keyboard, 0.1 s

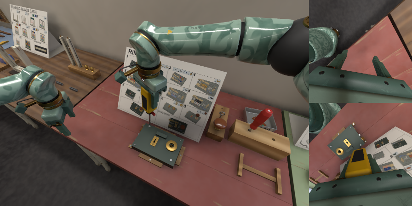R -17 369 343, -1 100 0, -64 0 77, 42. L -333 469 314, 0 100 0, -17 0 98, 76. Base. Head 0 48. Camera 565, 0 74 67, 100 0 0

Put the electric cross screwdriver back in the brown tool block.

R> d10 r9 s4 e1 x40
